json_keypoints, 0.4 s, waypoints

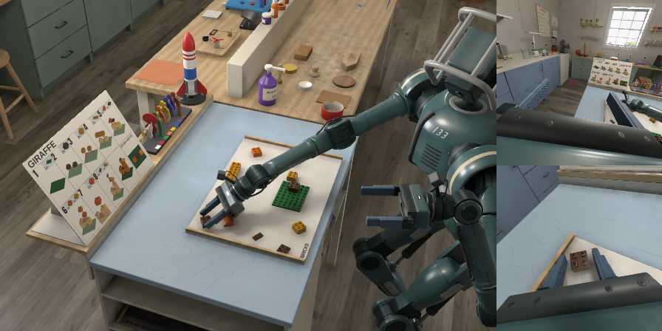R 770 -9 32, 77 18 -61, 23 -97 0, 47. L 412 364 397, 98 -18 -7, -19 -97 -13, 110. Base. Camera 785 1240 1221, -9 -78 -62, -99 10 2
{"right": {"points": [676.8, -29.9, 105.3, 762.0, 24.3, 32.1, 777.2, -41.4, 32.3]}, "left": {"points": [293.8, 385.2, 405.9, 399.5, 300.7, 388.7, 423.6, 427.2, 406.3]}, "base": [0.0, 0.0, 0.000]}

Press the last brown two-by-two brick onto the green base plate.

{"right": {"points": [676.9, -29.8, 104.4, 766.5, 4.8, 31.2, 772.7, -21.9, 31.3]}, "left": {"points": [293.7, 385.1, 405.7, 399.5, 300.6, 388.5, 423.6, 427.2, 406.1]}, "base": [-0.2, -0.1, 0.000]}
